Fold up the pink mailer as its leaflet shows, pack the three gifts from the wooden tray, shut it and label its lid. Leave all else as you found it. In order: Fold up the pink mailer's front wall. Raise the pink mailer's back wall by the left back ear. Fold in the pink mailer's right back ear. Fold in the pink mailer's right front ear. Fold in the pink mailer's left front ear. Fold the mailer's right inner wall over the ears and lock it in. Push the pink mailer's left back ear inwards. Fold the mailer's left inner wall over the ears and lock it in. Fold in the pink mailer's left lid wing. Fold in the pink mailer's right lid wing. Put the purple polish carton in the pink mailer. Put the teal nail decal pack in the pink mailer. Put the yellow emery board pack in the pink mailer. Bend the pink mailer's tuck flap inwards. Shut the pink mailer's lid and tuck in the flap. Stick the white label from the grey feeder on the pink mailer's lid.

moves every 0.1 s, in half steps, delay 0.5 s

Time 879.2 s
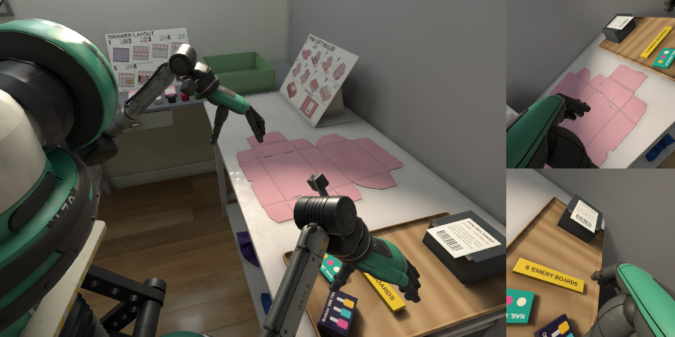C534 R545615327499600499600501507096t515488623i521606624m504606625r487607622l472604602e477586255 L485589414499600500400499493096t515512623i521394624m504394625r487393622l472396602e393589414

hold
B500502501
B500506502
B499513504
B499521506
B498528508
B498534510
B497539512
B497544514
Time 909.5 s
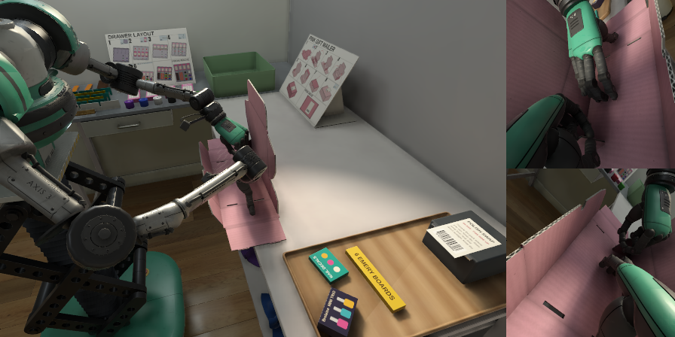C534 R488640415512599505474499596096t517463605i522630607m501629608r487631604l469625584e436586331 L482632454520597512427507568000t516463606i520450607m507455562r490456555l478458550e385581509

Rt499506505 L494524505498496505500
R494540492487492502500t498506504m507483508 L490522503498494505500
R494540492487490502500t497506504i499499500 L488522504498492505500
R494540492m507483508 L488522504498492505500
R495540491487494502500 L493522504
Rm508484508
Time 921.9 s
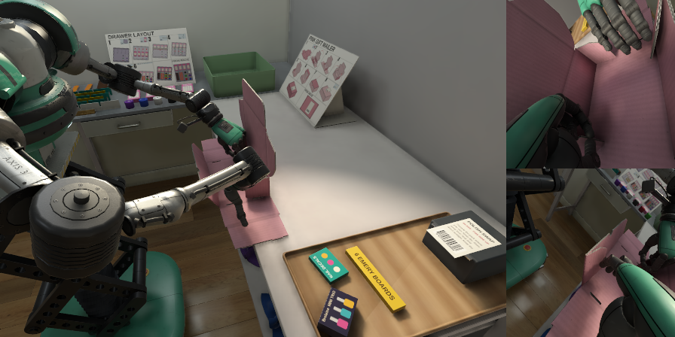C534 R478633396500600500449500586096t515464606i521630607m504630608r488631605l469625583e444561315 L481632454520597513423507564000t516464605i520450607m506454561r490456555l478458550e383581509

R504504503
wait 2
Ri500499501
R504496503
R504460503
R504422503498502501500
R501420506498508501500
R494450510501518502500
R487484513501528502500e487486475
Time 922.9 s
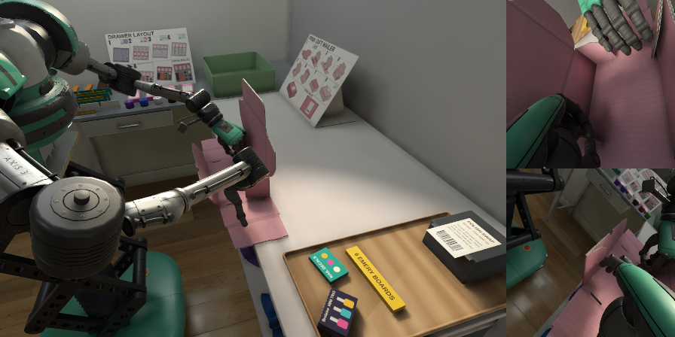C534 R478633396500600500449500586096t515464606i521631606m504630608r488631605l469625583e444561315 L481632454520597513423507564000t516464605i520450607m506454561r490456555l478458550e383581509

R485512514501532502500e486492478
R490548512501526502500e490508489
R497576508501516502500e494522501
R502584504
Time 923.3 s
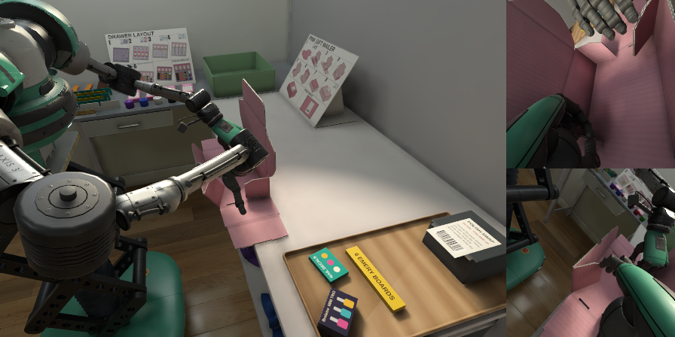C534 R477621396501600499451501587096t515464606i521629607m504630608r488631605l469625583e444557312 L481632454520597513423507564000t516464605i520450607m506454561r490456555l478458550e383581509

R506572504
R511550504
R516532505
R524516508
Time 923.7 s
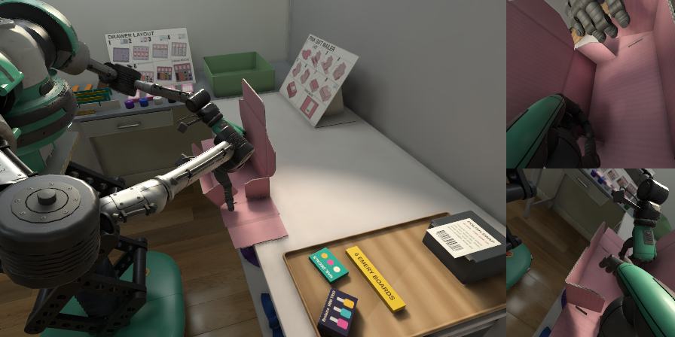C534 R474622399500600500468500595096t515464606i521629607m504630608r488631605l469625583e442556308 L481632454520597513423507564000t516464605i520450607m506454561r490456555l478458550e383581509

R531516509
R534518510
R533520508
R529522508
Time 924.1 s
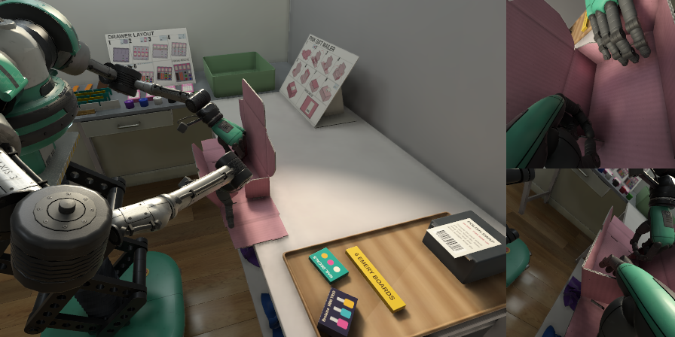C534 R474636399500600500471500596096t515464606i521629607m504630608r488631605l469625583e442561311 L481632454520597513423507564000t516464605i520450607m506454561r490456555l478458550e383582509

R526526507
R516532505
R509538500l500499501
R506538495t499501501
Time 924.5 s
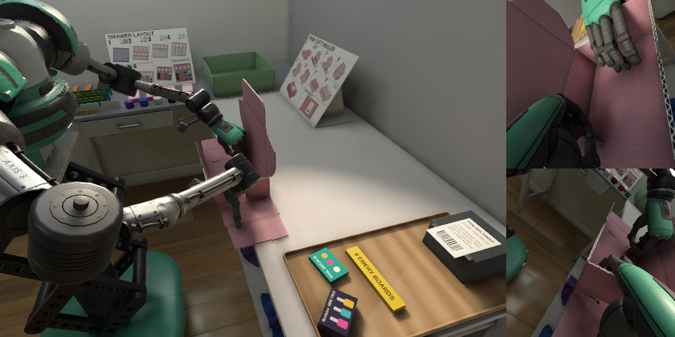C534 R479637401500600501471499596096t515464606i521629607m504630608r488631605l469625583e444563315 L480632454520597513423507564000t516464605i520450607m506454561r490456555l478458550e383582509

hold
hold
R504536494t498502502l500499502 L495526507499508507500
Rt497502502 L490510512499520507500
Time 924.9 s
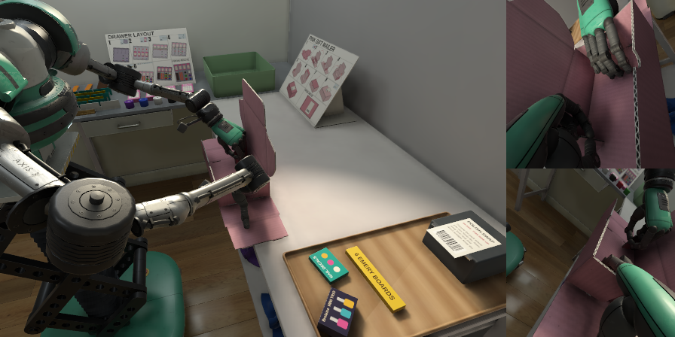C534 R483640403500600502471499596096t516463605i521629607m504631608r488631605l469625583e445565319 L480632454520597513423507564000t516464605i520450607m506454561r490456555l478458550e383582509

Rm499498502 L487506513498530505500
Rt496502503i499500500l500499500 L488506515496536502500
Rt496503503i499500500m498497503l500501499 L487508518498540501500
Rt495503503m498496504l500501499 L490508521498542501500
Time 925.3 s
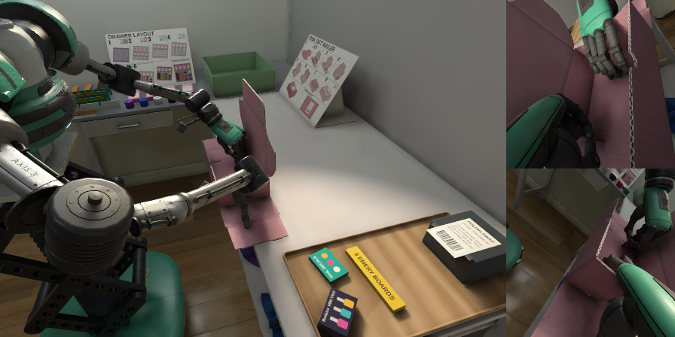C534 R484640403502600502471498596096t517463605i521630607m504631607r488631605l469625583e445565319 L480632454520597513423507564000t516464605i520450607m506454561r490456555l478458550e383582509

Ri499499500 L491508522499544503500
Rm498495504l500500499 L494508523499544503500
Rt495503504m498494505 L494508523499542503500
Rt495504504m498493505l500501499 L496508522499540503500
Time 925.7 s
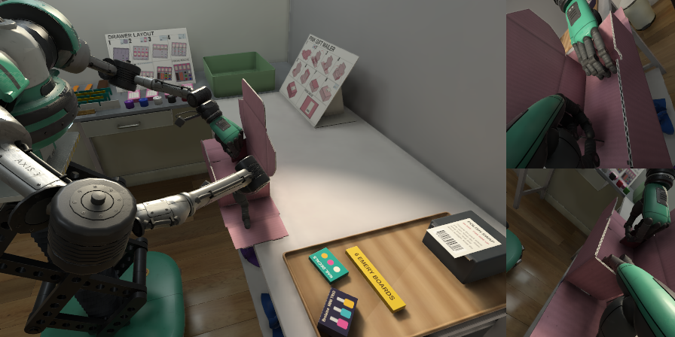C534 R484640403501600502471499596096t517463605i522630607m505633606r488631605l470624585e445565319 L477632457521597509439506579000t516464606i520450608m507455562r490457556l478458550e382577514

Rm499492505 L499508516499526503500
Ri500499501m499491506
hold
Rm499490506
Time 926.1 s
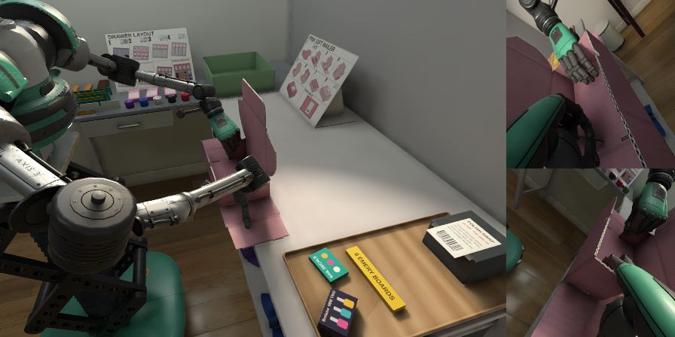C534 R484640403501600501471499596096t516463605i521630606m504634606r488631605l470624585e445565319 L474632461522597503464505593000t516464606i520450608m507455562r490457556l478458550e382574515

Rt495505504
Rm500489506 Lt502490495i501508494
Rm500488506 Lt501500500i500501500
Rm500488507 Lt500501500i500499500
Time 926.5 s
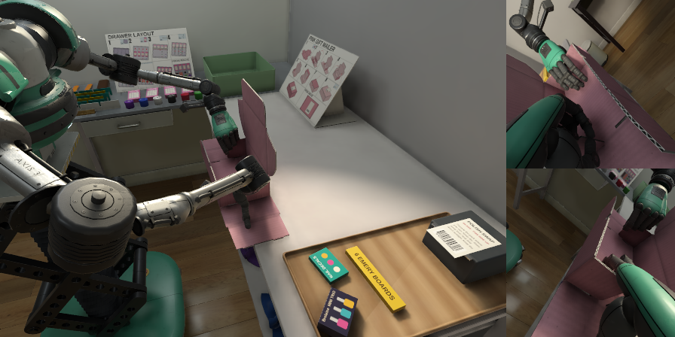C534 R484640403501600501472499596096t515463605i521630607m503634607r488631605l469625583e445565319 L473632463522598499478505597000t516464606i520450608m507455562r490457556l478458550e383574515

Rm500487507 Lt500502500i499498501
Lt500502500i500497501
Rm500486507 L507508501500500500500t500503500i500497501
Ri500500501 Lt501508500i499489499m500501505r500502504l501502502
Rm500485508 Lt501509501i498486499m500501506l501502505
Rm500484508 L506506504m500501511r500502508l500501504
Lt501501500i499495500m499500511r500501507l500499504
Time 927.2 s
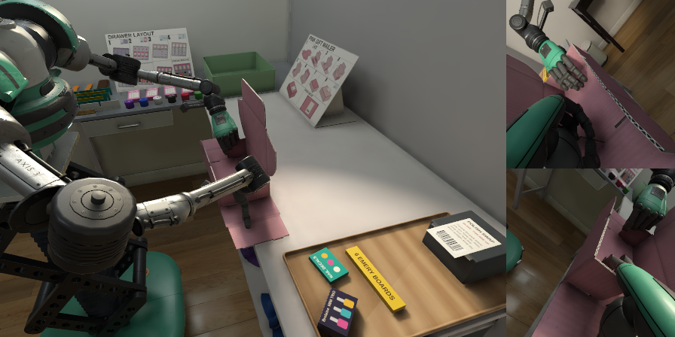C534 R484640403501600502472499596096t515463605i521630607m504633607r488631605l469625583e445565319 L472632463522598499478506597000t516465607i520449608m507455562r490457556l478458550e383574515

Rm501483508 Lt501498499r500500506l501501504
Lt501497499m499498509r500500505l501501504
Ri501499500m501483508 L512492505500498504500m500498509r500500505
Rm501482508 L519450506500492504500t500499500m500498509
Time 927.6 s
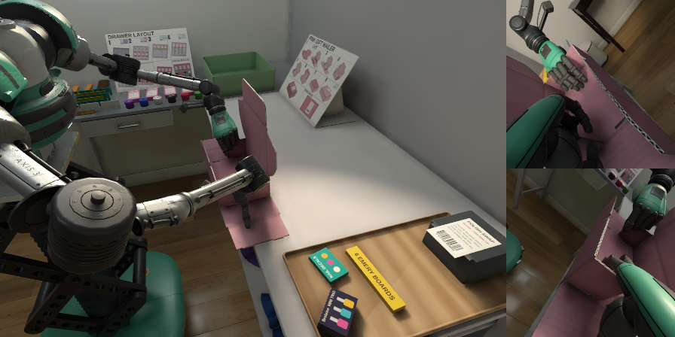C534 R484640403501600502472499596096t515463605i521630607m503633607r488631605l469625583e445565319 L472631463523597499479506598013t516474607i518436608m507456565r490459559l479460554e383574515

L518420509498486505500m500499507r500501500
Rt495506505m501482508 L504418512496480506500m500500501r500500498
Rm501482508 L477444516493474508500m500500497r500500498
L453474522489468510500m500500496r500500498e438470536
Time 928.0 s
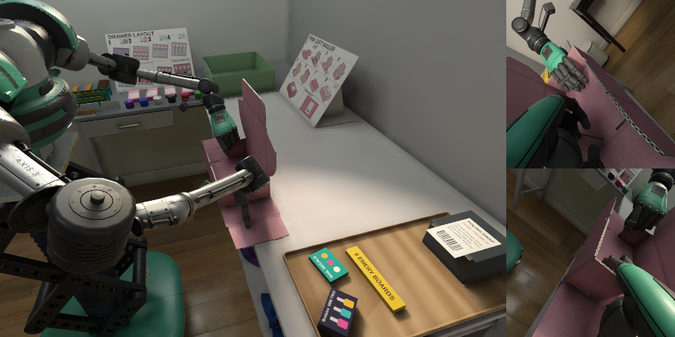C534 R484640403501600502472498596096t515463605i521630607m503633607r488631605l469625583e445565319 L472630463523597499479506597013t517473606i518433608m506457571r490460566l479461558e383574516

L434496524486464512500m500500497e419466539
Ri500501500 L429504525484464513500m500501498r500500499
Rt495506505 L429506523484464513500m500501498
L431504524484464513500
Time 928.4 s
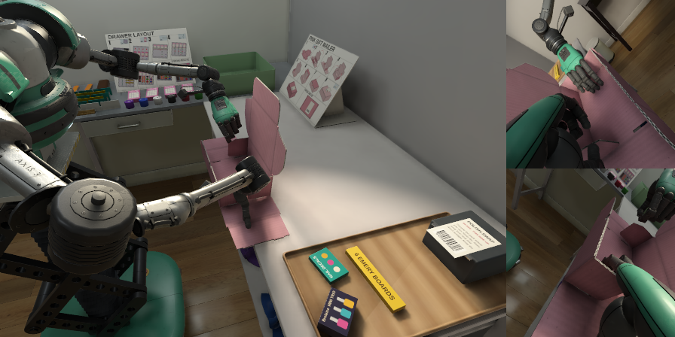C534 R484640403501600502472498596096t515463605i521629607m504631607r488631605l469625583e445565319 L473618464521598500470506595013t517472606i518433608m506455581r490460568l479461559e382570518

Rm500482508 L425504520487464509500
L414506517491466505500
Rm500482509 L403508511494466501500
L397510509496468500500
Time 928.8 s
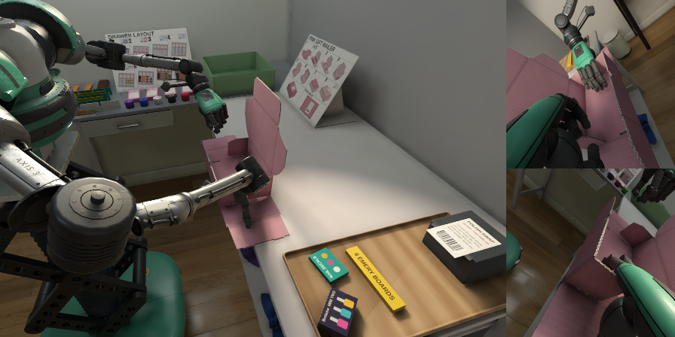C534 R484640403501600502472498596096t515463605i522630607m504631607r488631605l469625583e445565319 L459614469514599495445512583013t517472606i518433608m506456576r490460567l479461559e364561527

L419506503497476499500
L460504500497488499500
hold
hold
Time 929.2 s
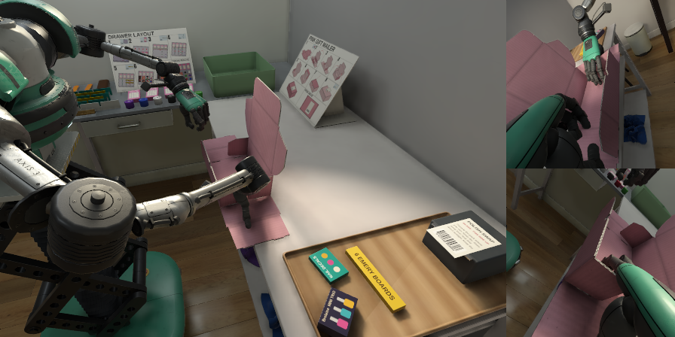C534 R484640403501600502472498596096t515463605i522630607m504631607r488631605l469625583e445565319 L442614473512599490426515566013t517472606i518433608m506456575r490460566l479461559e346544530

hold
hold
hold
Rt495507506
